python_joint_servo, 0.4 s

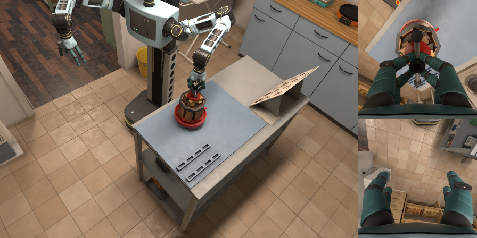R joints 115 23 -102 66 -68 97 132, 554 -133 341, 0 0 -100, 0 100 0, 112, tips 19 -66 131, 19 66 131, -19 66 131, -19 -66 131. L joints 38 132 -43 119 -60 78 120, 284 492 282, 0 0 -100, -54 84 0, 4, tips 18 10 131, 19 -10 131, -19 -10 131, -19 10 131. Torso joints 722. Base. Camera 1193 868 1285, -54 -27 -80, -54 83 9
right.servo_j([2.003, 0.399, -1.786, 1.158, -1.192, 1.692, 2.311])
right.gripper.move(0.112)
right.move_thumb(0.019, -0.066, 0.131)
right.move_index(0.019, 0.066, 0.131)
right.move_middle(-0.019, 0.066, 0.131)
right.move_ring(-0.019, -0.066, 0.131)
left.servo_j([0.666, 2.301, -0.758, 2.076, -1.054, 1.354, 2.101])
left.gripper.move(0.004)
left.move_thumb(0.018, 0.010, 0.131)
left.move_index(0.019, -0.010, 0.131)
left.move_middle(-0.019, -0.010, 0.131)
left.move_ring(-0.019, 0.010, 0.131)
torso.move(0.722)
base.move(0.000, 0.000, 0.000)

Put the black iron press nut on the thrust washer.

right.servo_j([2.003, 0.400, -1.786, 1.157, -1.193, 1.692, 2.310])
left.servo_j([0.661, 2.296, -0.774, 2.084, -1.067, 1.333, 2.105])
left.gripper.move(0.000)
left.move_thumb(0.019, -0.006, 0.123)
left.move_index(0.019, 0.014, 0.116)
left.move_middle(-0.019, 0.015, 0.117)
left.move_ring(-0.019, -0.014, 0.117)
